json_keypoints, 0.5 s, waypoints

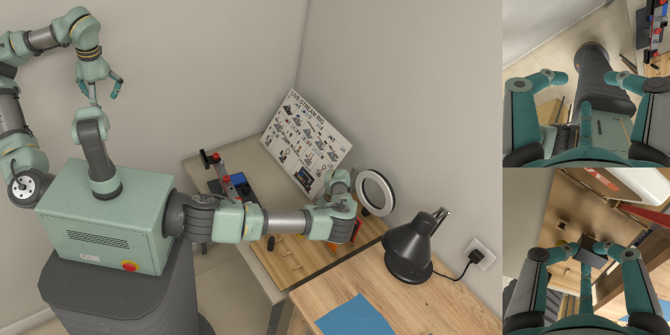R 405 -585 107, 0 0 -100, -78 -63 0, 26, tips 0 -21 145, 18 10 146, -19 11 146. L 364 169 571, -1 0 -100, 69 -72 -1, 59, tips 0 38 139, 32 -19 139, -32 -19 139. Base. Camera -520 -392 1340, 68 7 -73, 17 -98 6
{"right": {"points": [404.8, -585.7, 227.5, 423.3, -570.9, 107.6, 387.3, -599.8, 107.4], "thumb": [0.0, -21.1, 145.4], "index": [17.8, 10.0, 145.8], "middle": [-18.9, 10.5, 145.7]}, "left": {"points": [365.0, 169.1, 691.2, 391.0, 140.5, 571.0, 336.5, 197.6, 571.5], "thumb": [0.0, 37.6, 139.4], "index": [32.2, -19.3, 138.6], "middle": [-32.2, -19.0, 139.4]}, "base": [0.0, 0.0, 0.000]}

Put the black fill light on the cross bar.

{"right": {"points": [405.3, -581.0, 273.1, 418.1, -570.9, 153.2, 393.6, -590.6, 153.0], "thumb": [0.0, -10.6, 140.6], "index": [3.4, 2.2, 138.0], "middle": [-3.3, 2.7, 138.1]}, "left": {"points": [364.9, 169.6, 691.2, 391.0, 140.6, 571.0, 336.3, 198.0, 571.5], "thumb": [0.0, 37.7, 139.6], "index": [32.5, -19.4, 138.7], "middle": [-32.0, -19.2, 139.5]}, "base": [0.1, -0.1, 0.000]}
